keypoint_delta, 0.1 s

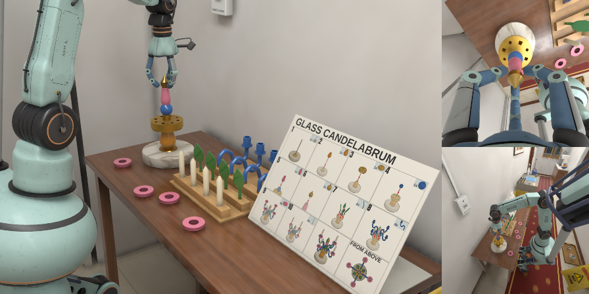R -183 401 1537, 0 100 0, -33 0 -94, 33, tips 0 -25 146, 21 12 146, -22 12 147. Base. Camera 669, 0 38 93, 100 1 0

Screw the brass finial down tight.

R500500500499500505501500495t500500500i500500500m499500500 B500500500
